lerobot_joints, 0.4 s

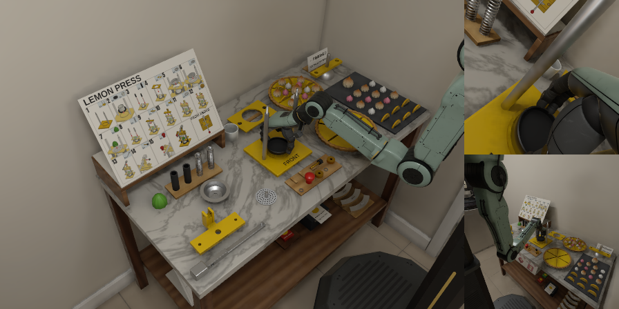R joints -13 0 109 -1 -71 0, 562 127 49, 1 -2 -100, 98 22 1, 75, tips 20 10 149, 31 103 150, 8 105 150, -13 51 67. Torso joints 677. Base. Camera -173 969 1116, 54 -46 -71, -66 -75 -1
{"j1.pos": -13.2, "j2.pos": 0.0, "j3.pos": 108.6, "j4.pos": -1.4, "j5.pos": -71.3, "j6.pos": 0.2, "grip.pos": 65, "thumb_x.pos": 19.9, "thumb_y.pos": 9.9, "thumb_z.pos": 148.8, "index_x.pos": 30.6, "index_y.pos": 102.5, "index_z.pos": 150.3, "middle_x.pos": 8.3, "middle_y.pos": 104.9, "middle_z.pos": 149.7, "ring_x.pos": -13.3, "ring_y.pos": 50.9, "ring_z.pos": 67.2, "t1.pos": 677.2, "forward.pos": 0.0, "left.pos": 0.0, "turn_left.pos": 0.0}

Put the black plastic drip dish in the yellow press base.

{"j1.pos": -13.1, "j2.pos": -0.2, "j3.pos": 107.5, "j4.pos": -1.3, "j5.pos": -69.9, "j6.pos": 0.2, "grip.pos": 52, "thumb_x.pos": 20.8, "thumb_y.pos": 27.8, "thumb_z.pos": 147.8, "index_x.pos": 29.8, "index_y.pos": 95.7, "index_z.pos": 150.2, "middle_x.pos": 8.4, "middle_y.pos": 94.3, "middle_z.pos": 148.6, "ring_x.pos": -13.3, "ring_y.pos": 51.0, "ring_z.pos": 67.1, "t1.pos": 677.3, "forward.pos": 0.0, "left.pos": 0.0, "turn_left.pos": 0.0}
